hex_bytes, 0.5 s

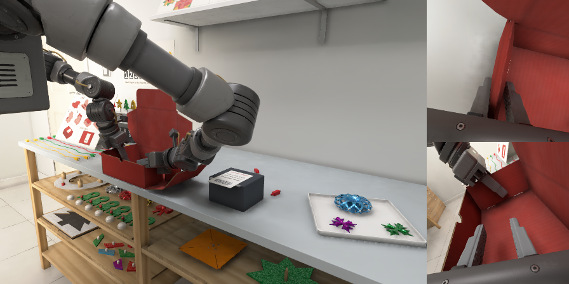R -230 288 927, -75 29 59, 65 21 73, 37. L -345 312 1046, 23 93 29, 79 0 -62, 21. Base. Camera 1149, 0 22 97, 100 -1 0

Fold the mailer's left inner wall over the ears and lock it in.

800800800800800800A918057CE7E47F18057F8ED98008007FD
